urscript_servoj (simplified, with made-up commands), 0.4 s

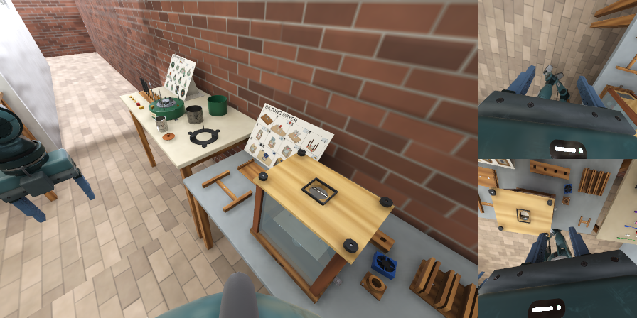R joints 152 64 -120 93 -63 115 -123, 375 -389 608, 1 0 -100, -48 -88 0, 44. L joints 76 82 -71 114 90 -95 73, 375 390 357, 0 0 -100, 64 -76 0, 82. Torso joints 492. Base. Head 0 40. Camera 114 0 709, 77 0 -64, 0 -100 0
right: servoj([2.6596, 1.1087, -2.1020, 1.6151, -1.0949, 2.0117, -2.1537])
right: rq_move(152)
left: servoj([1.3202, 1.4248, -1.2397, 1.9969, 1.5724, -1.6651, 1.2660])
left: rq_move(65)
set_torso([0.492])
set_base([0.000, 0.000, 0.0000])
set_head([0.0009, 0.6983])

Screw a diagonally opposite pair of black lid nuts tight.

right: servoj([2.6590, 1.1069, -2.1022, 1.6137, -1.0946, 2.0124, -2.1539])
set_base([0.055, 0.040, -0.2379])
set_head([0.0025, 0.6977])
